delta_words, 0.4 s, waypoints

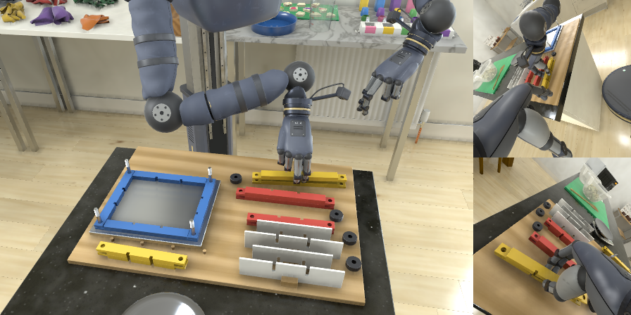R 138 592 681, 0 100 0, -9 0 -100, 14, tips 15 32 124, 24 61 125, 6 61 125, -10 40 61, -21 39 55. L 348 488 830, 0 100 0, 86 0 52, 96, tips 15 12 123, 24 -105 124, 6 -106 125, -10 -40 67, -21 -39 60. Base. Camera 635, -1 62 78, 100 2 0

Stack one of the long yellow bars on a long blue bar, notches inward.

R up 33 tipaway 0 close 14t503528489i497486494m499487494r500501497l500501498 L right 0t500500500i500500500m500500500r500500500l500500500 B500500500
